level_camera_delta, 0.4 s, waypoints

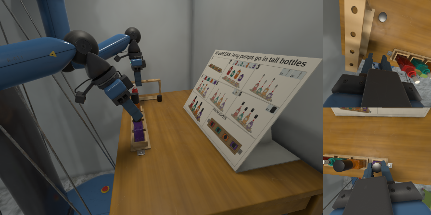R -91 202 429, 43 88 19, 42 -1 -91, 26. L -132 197 788, 0 100 0, 26 0 -97, 27. Base. Camera 315, -2 40 92, 100 5 0

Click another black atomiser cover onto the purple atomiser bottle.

R501505500500500501515 L510504501501494498514 B500500500
